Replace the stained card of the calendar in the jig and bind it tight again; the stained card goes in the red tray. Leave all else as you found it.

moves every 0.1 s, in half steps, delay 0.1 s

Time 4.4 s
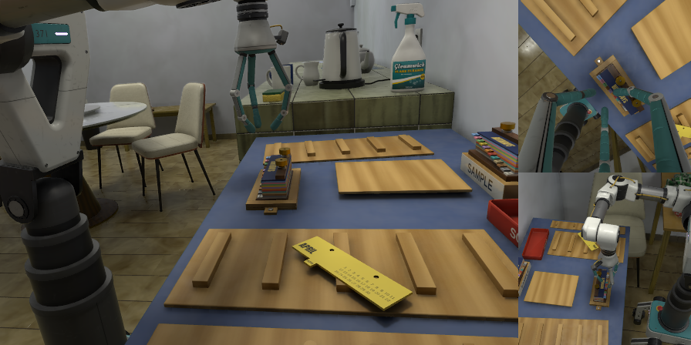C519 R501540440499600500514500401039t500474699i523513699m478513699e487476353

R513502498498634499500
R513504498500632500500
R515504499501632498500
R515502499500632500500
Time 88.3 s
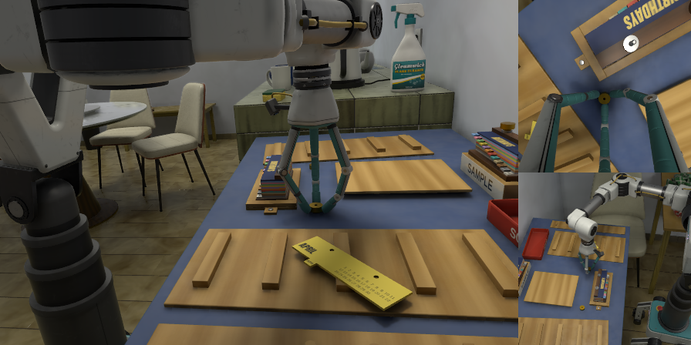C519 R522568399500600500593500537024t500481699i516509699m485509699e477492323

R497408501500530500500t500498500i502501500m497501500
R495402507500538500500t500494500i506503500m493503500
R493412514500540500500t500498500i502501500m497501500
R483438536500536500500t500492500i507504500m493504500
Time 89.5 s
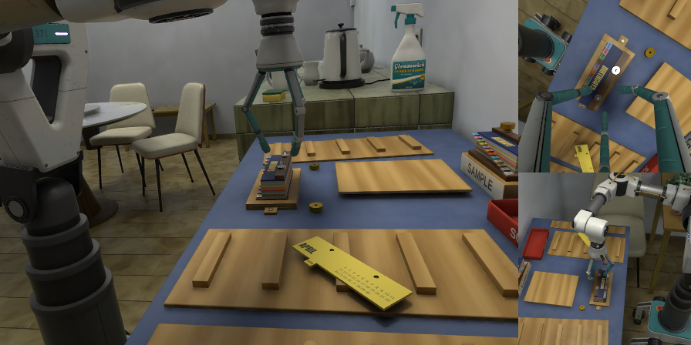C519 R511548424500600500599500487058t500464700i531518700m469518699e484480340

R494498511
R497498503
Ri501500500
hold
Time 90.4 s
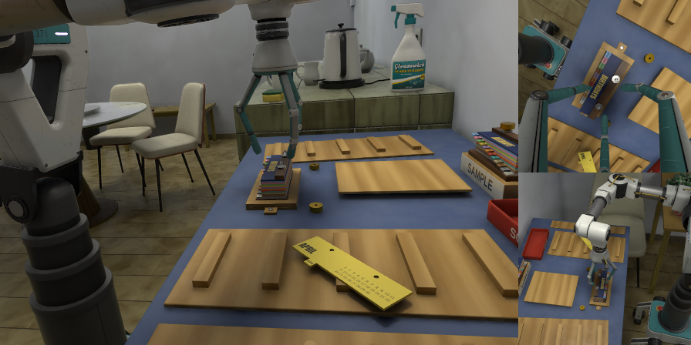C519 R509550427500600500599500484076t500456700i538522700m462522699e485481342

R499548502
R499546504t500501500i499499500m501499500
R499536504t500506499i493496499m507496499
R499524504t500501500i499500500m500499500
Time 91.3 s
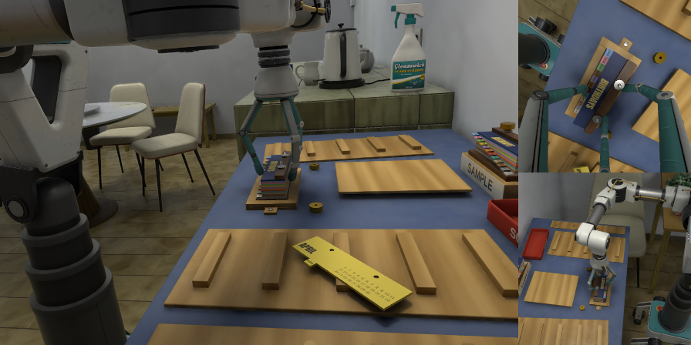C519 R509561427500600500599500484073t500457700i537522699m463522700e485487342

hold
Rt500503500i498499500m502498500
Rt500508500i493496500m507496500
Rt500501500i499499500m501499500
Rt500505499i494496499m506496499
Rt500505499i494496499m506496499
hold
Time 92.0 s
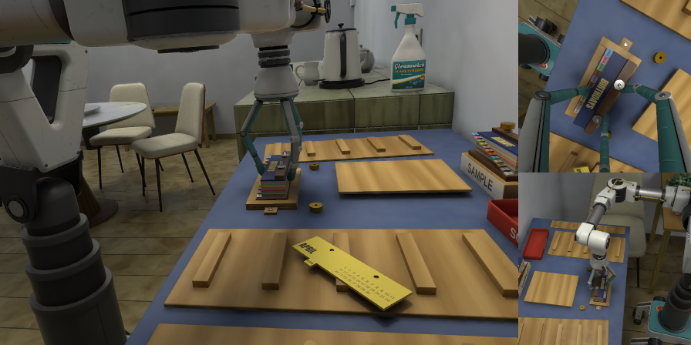C519 R509561427500600500599500484064t500461699i533519699m467519700e485487342

Rt500505500
Ri498497500
Rm502497499
Ri499497500m502496499
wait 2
R499494502
R499490502
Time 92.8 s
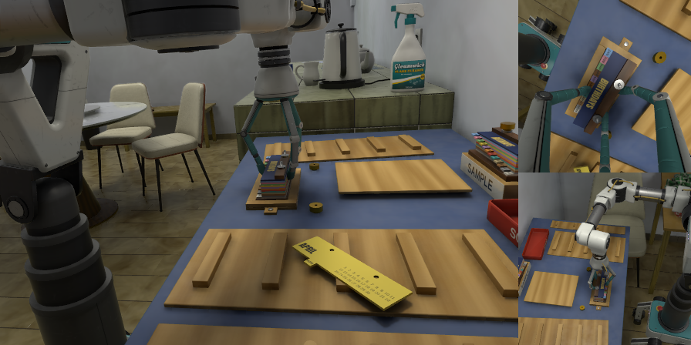C519 R509560427500600500599500484057t500463700i529518699m471518699e485487342

R499486502
R499486502i499496500m500496500
hold
hold
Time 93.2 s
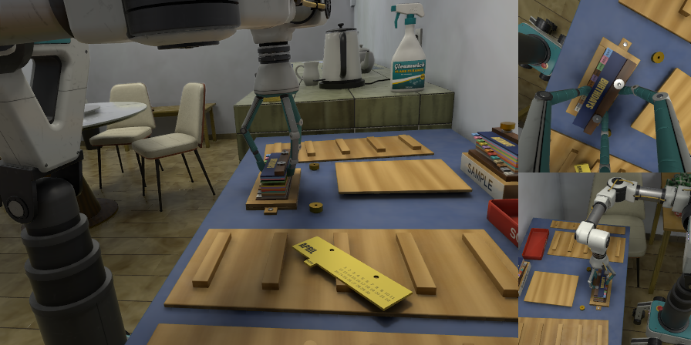C519 R509559427500600500599500484057t500463700i529517699m471517699e485486342

hold
R497488503
R497478503
R497464503
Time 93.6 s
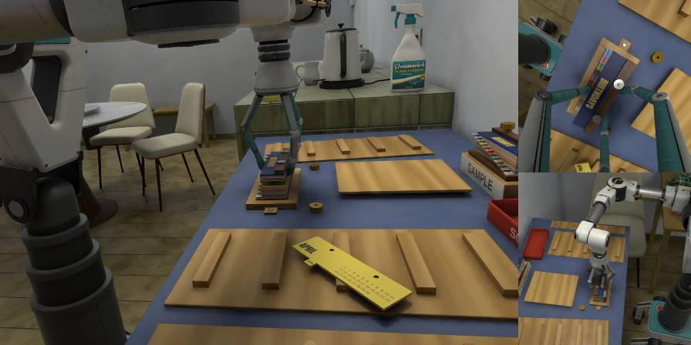C519 R509558427500600500599500484057t500463700i529517699m470517699e485486342

R499456502
R498454499
R494458492
R488468475
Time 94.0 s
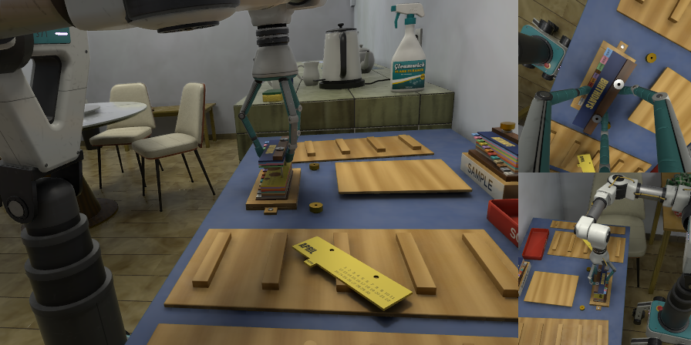C519 R509551427500600500599500484057t500463700i529517699m470517699e485482342

R480480455
R470492434
R464498422
R462500415
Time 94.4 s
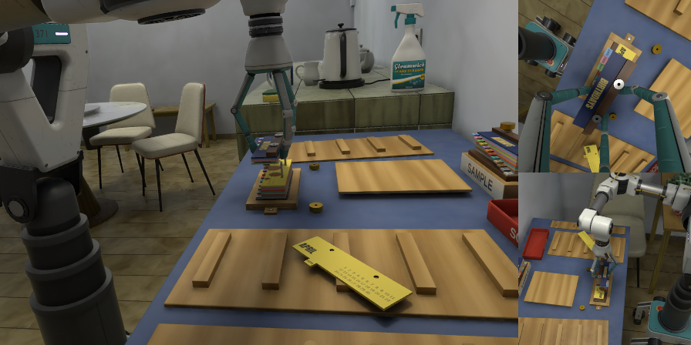C519 R506547419501600500599499484057t500463700i529517699m470517699e482480335

R461500412
R461500412t500505499i500496499
R461500412
R461500412e443502414
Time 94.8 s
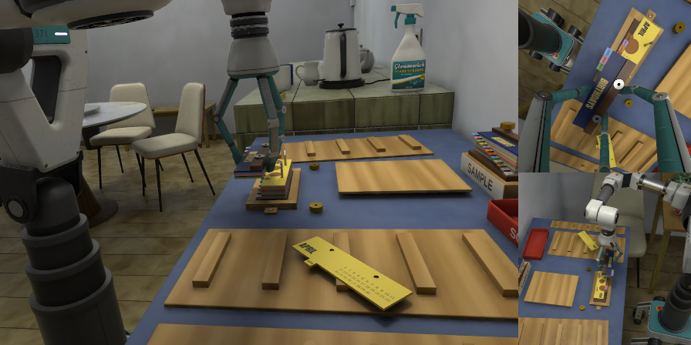C519 R499548403501600500599499484058t500463700i529517699m470517699e475482319

R463500413e437504412
R463500413502500501500e432506417
R461500412e425504419
R461500412e422506422
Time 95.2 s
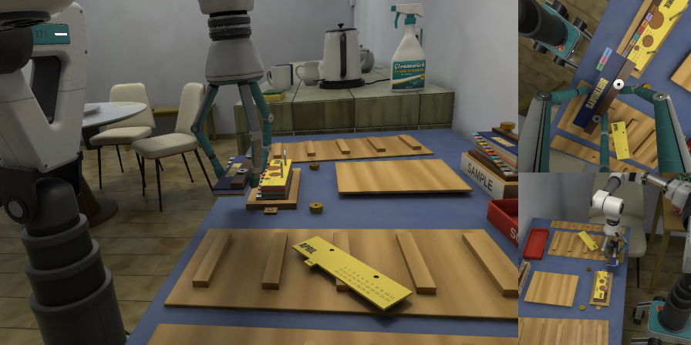C519 R492548387501600501599500484058t500463700i529517699m470517699e465482304

R461500412
R462502415
R465508420
R470522434
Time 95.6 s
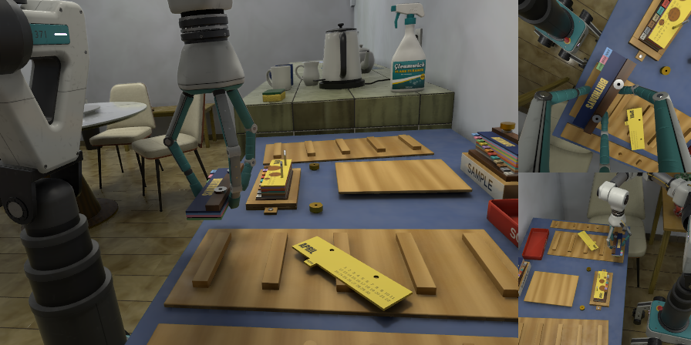C519 R486549371501600502599500484058t500463700i529517699m470517699e450483291

R477540452
R487558472
R494566487
R498562499
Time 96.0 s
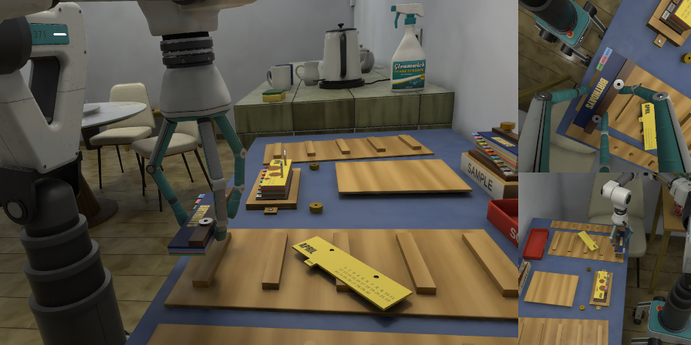C519 R482557362500600502599500484058t500463700i529517699m470517699e440487284

R499552502
R499536504e491512495
R499522504
R499510502
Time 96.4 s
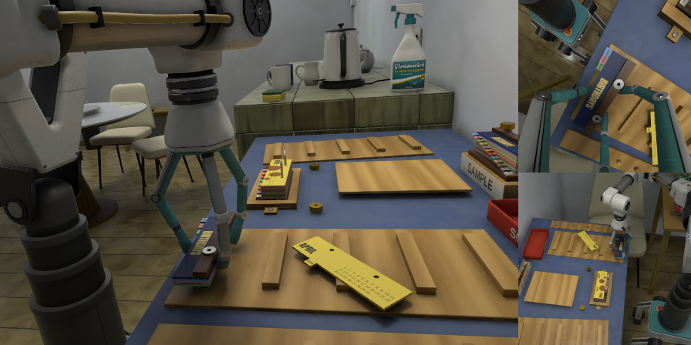C519 R482566362500600502599500484058t500463700i529517699m470517699e439492284

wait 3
Rt500503500i500499500m500499500
Rt500501500i499500500m499500500
Rt500499500i501500500
Rt500498500i502501500m498501500
Rt500498500i503501500m498501500
Rt500497500i503501500m497501500
Rt500497500i504502500m496502500
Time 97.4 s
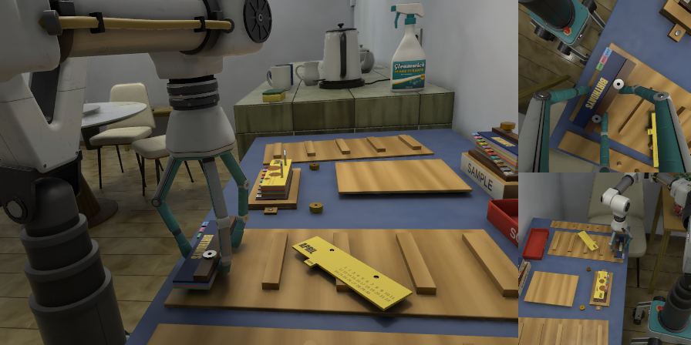C519 R482567362500600501599500484062t500460700i531518699m469518699e439492284

Rt500499500i504502500m496502500
hold
hold
R497496503t500498500i502502501m498502501
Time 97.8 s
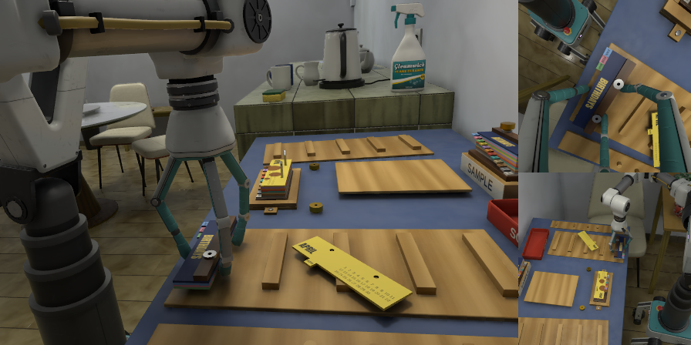C519 R482567362500600501599500484070t500458700i535520699m464520699e439492284

R497492503
R499476502i502501500m498501500
R499456502
R499432502
R497414503
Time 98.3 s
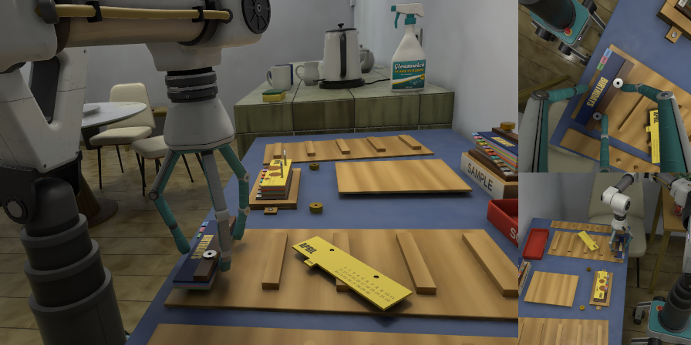C519 R482563362500600502599500484074t500456700i537522699m462522700e439490284

R501414509
R506432519
R516458539
R526478564e560484540
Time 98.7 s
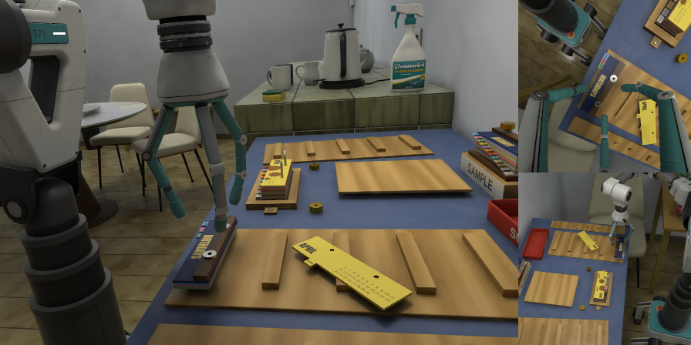C519 R482550363501600502599500484074t500456700i538522699m462522699e441485284

R536492591e583486561
R544496611
R548498623
R551498626498500499500
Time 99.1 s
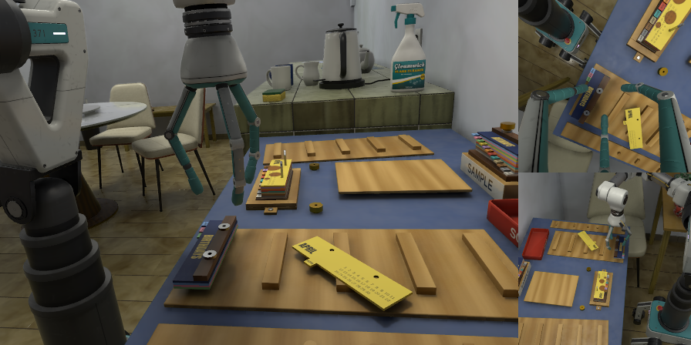C519 R488547376500600501599500484075t500456700i538522699m462522699e455482295

R551498626
R551498626
R549498625
R549498625
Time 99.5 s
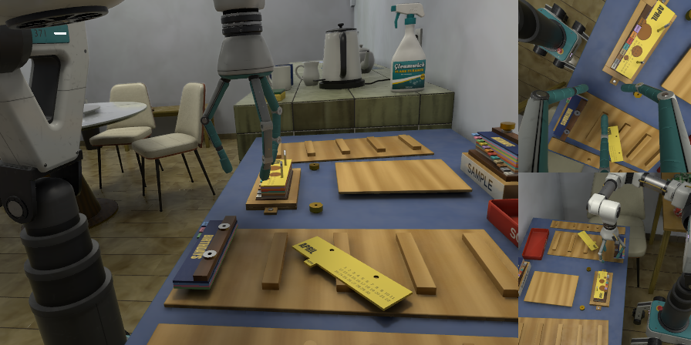C519 R498547398499600500599501484075t500456700i538522699m462522699e472481314

R544498615t500499500i501501500m499501500
R538498598
R528502571e524494564
R516508544
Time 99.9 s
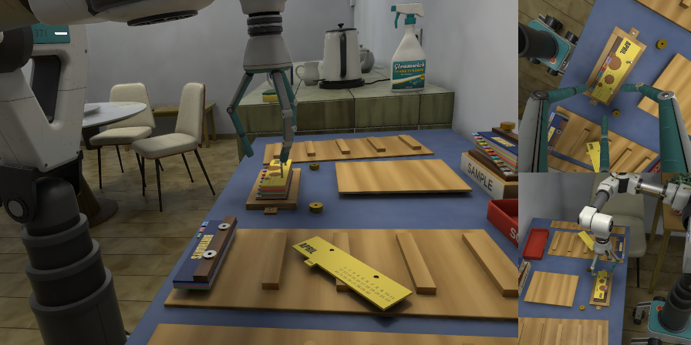C519 R506547418499600500599501484076t500456700i538522699m462522699e482481334

R507510522
R501506509
R499500504500500500500
hold
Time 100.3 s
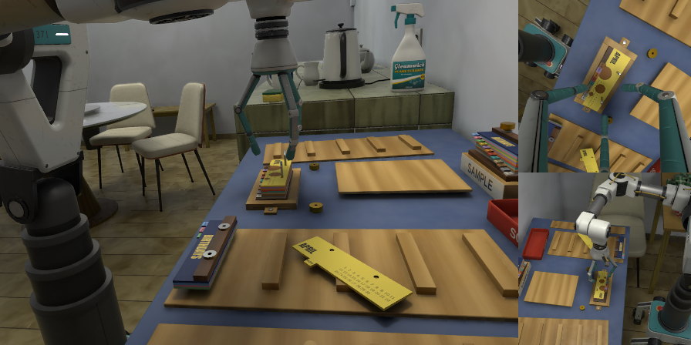C519 R509549424500600500599500484076t500456700i539522699m461522699e484480339

hold
R499506502
R499514502
R499532504500498500500
R499544504
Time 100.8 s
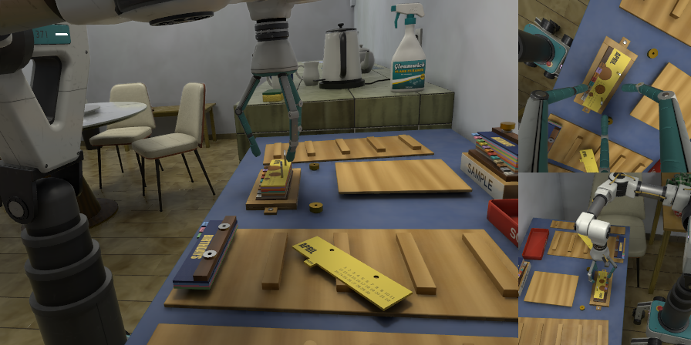C519 R509550424500600500599500484076t500456700i539522699m461522699e484481339

R499550502
R499546502t500501500m501500500
R497534501t500505499i494496499m506496499
R499522502t500501500i499499500m501499500
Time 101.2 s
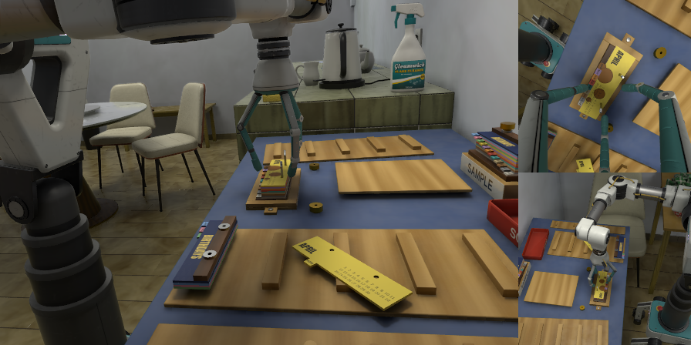C519 R509558424499600500599501485076t500456700i539522699m461522699e484485339

R499512502
hold
hold
hold
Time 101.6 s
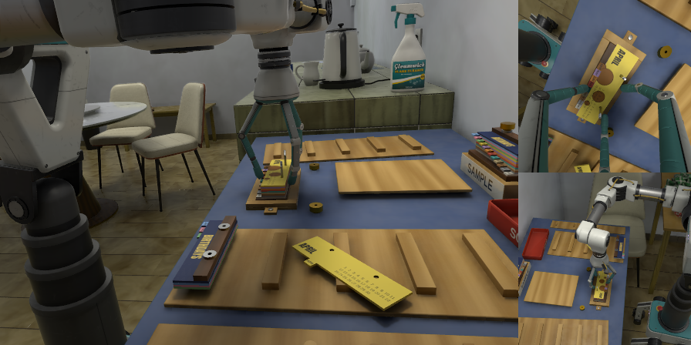C519 R509561424500600500599500485073t500457700i537521699m463521699e484487339

Rt500503500i498499500m502499500
Rt500509500i493496500m507496500
Rt500501500i499500500m501499500
Rt500504499i494497499m506496499
Rt500504499i495497499m505497499
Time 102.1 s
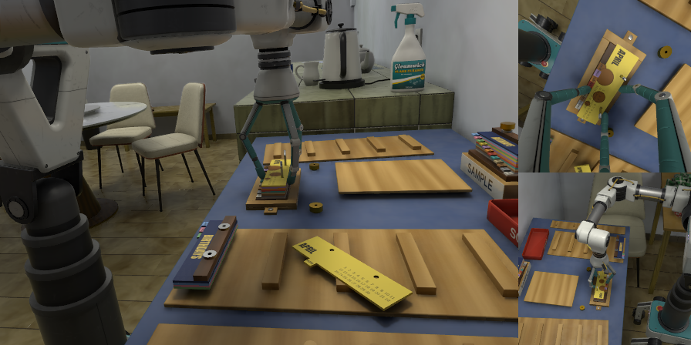C519 R509561424500600500599500485065t500461700i534520699m466519699e484487339

Ri494496499m506497499
Rt500505500i496497500
Rm503497500
Rt500505499i498497500
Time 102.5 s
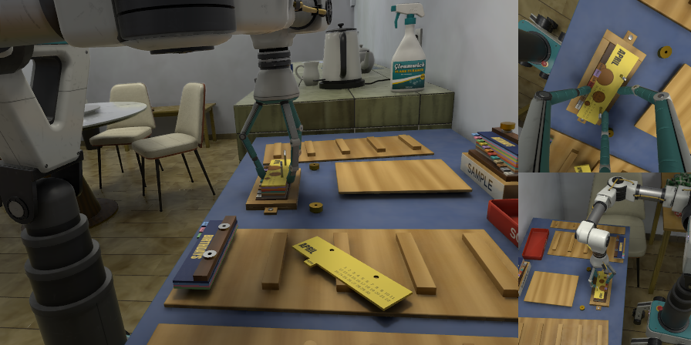C519 R509561424500600500599500485057t500463699i529518699m471518699e484487339

Rm502496500
R497498501
R497494501
R497490501
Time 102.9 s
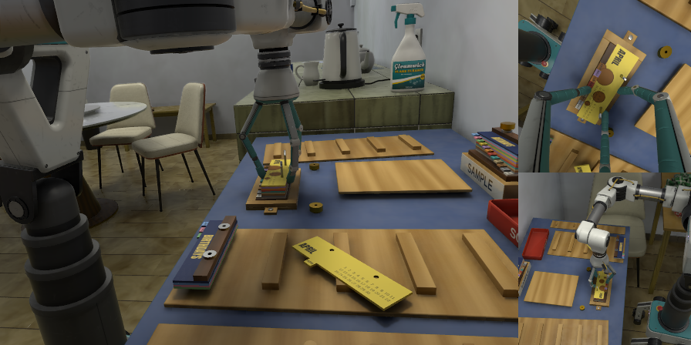C519 R509561424500600500599500485057t500464699i529518699m471518699e484487339

R499486504
R499486504
hold
R499494502i499496500m500496500
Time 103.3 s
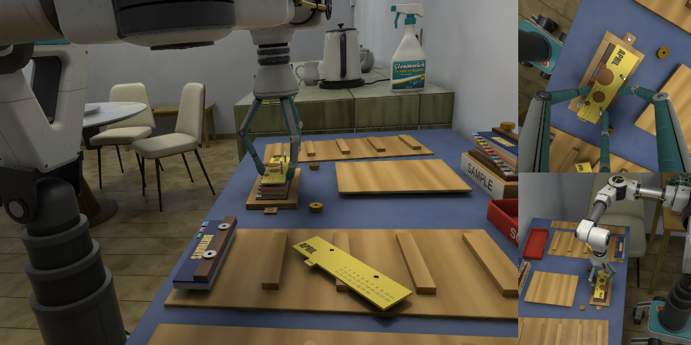C519 R509559424500600500599500485057t500463699i529518699m471518699e484486339

hold
hold
hold
R499488502
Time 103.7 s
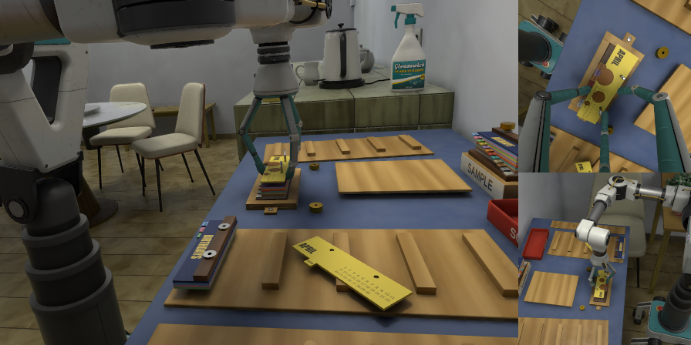C519 R509559424500600500599500485057t500463699i529518699m470517699e484486339

R497474501
R497458501
R499448502500502500500
R505446498500508500500
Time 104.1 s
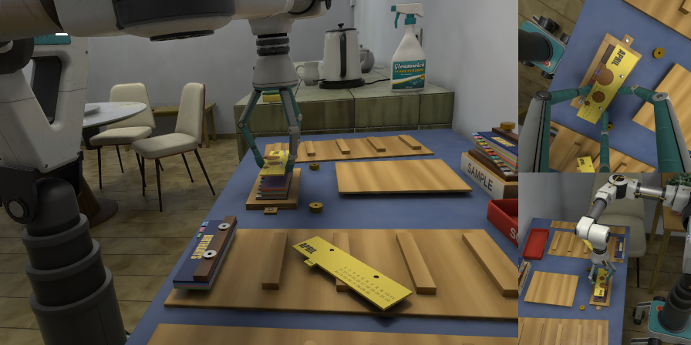C519 R509554424500600500599500485057t500463699i529518699m470517699e484484339

R514454490499518497500
R535470474499538496500
R553486459499558496500
R569500444500576494500
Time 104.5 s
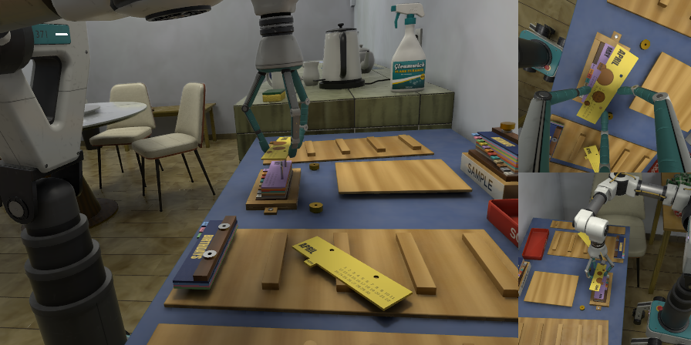C519 R513547421501600500595499470057t500463699i529518699m470517699e484480338

R578504436503588492500
R583506434503592491500
R583506432503594491500
R583506432505594491500
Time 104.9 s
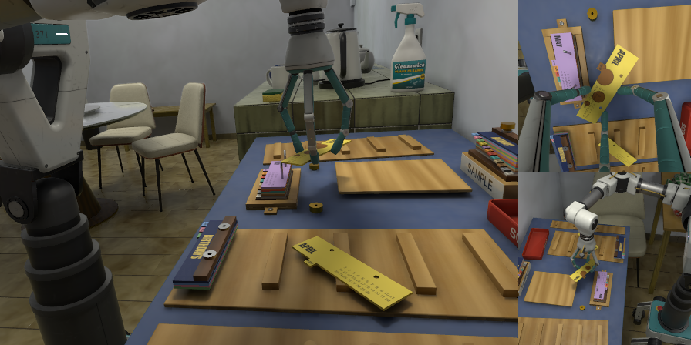C519 R527548410505600500567496426057t500463699i529518699m470517699e481480332

R583506432505594491500
R583506434507594492500
R585506434507594492500
R585506432510594491500
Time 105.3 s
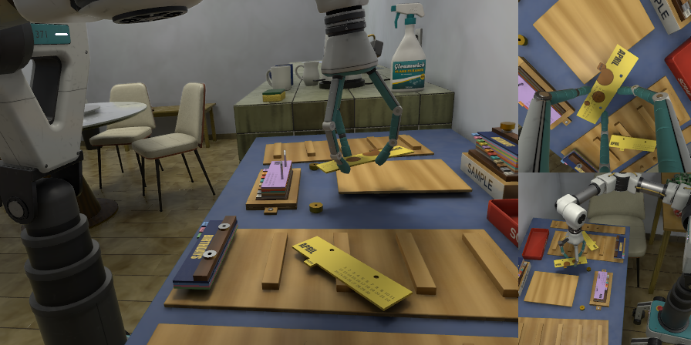C519 R542550397509600499515498401057t500463699i529518699m470517699e480480328

R583506432510594491500
R583504432510594489500
R583504434512592489500
R583504434512592489500
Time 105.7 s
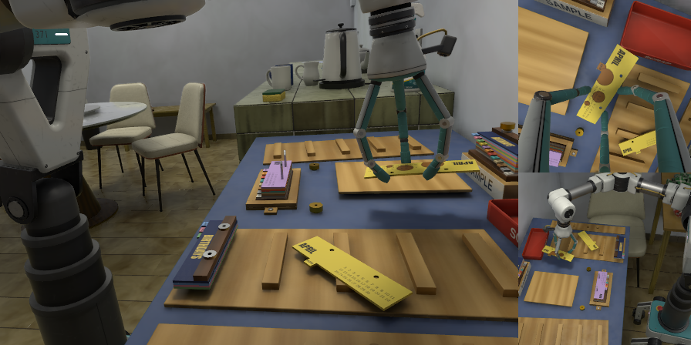C519 R558551385514599499459505409057t500463699i529518699m470517699e480482328

R583506434514592490500
R583506434514594490500
R585506434517594489500
R583504434517592489500
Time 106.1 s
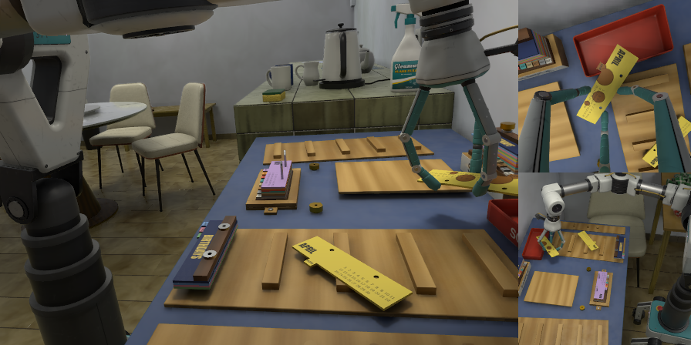C519 R573552372518598499417515447057t500463699i529518699m470517699e481483330

R583506434517590489500
R573516443514578490500
R563530454512562491500
R546550472508538494500
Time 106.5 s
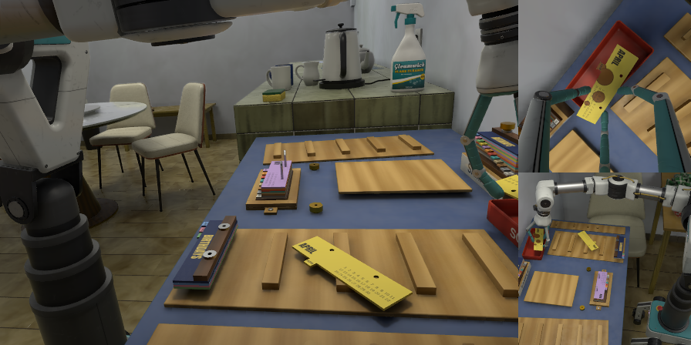C519 R588555361522597498403522497057t500463699i529518699m470517699e484485339

R531564485503520497500
R518560496
R508542501499502497500
R501520503
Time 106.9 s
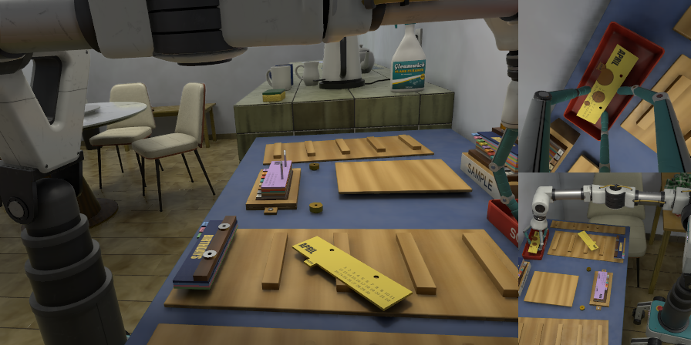C519 R594565358523597498403523510057t500463699i529518699m470517699e487490351

hold
R496500501
hold
hold
